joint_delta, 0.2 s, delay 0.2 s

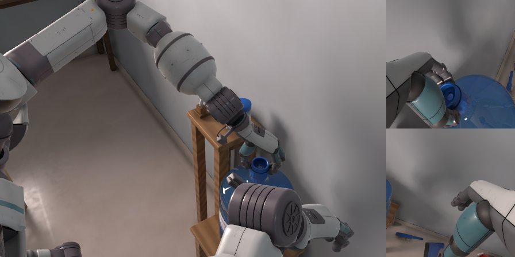R joints 109 78 -55 121 72 -79 41, 677 -391 987, 0 0 -100, 100 0 0, 119, tips 21 -14 152, 30 130 154, 6 130 155. L joints 143 27 -124 101 66 -39 61, 806 -13 788, 0 2 -100, -88 48 1, 53, tips 19 -23 153, 34 -96 155, 9 -96 155. Torso joints 286. Camera 372 -672 1664, 24 70 -67, 93 -36 -4

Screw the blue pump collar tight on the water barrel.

R498501499501499502501500t500500500 L462527539445763580017484t504480496i498515498m500515496 T502
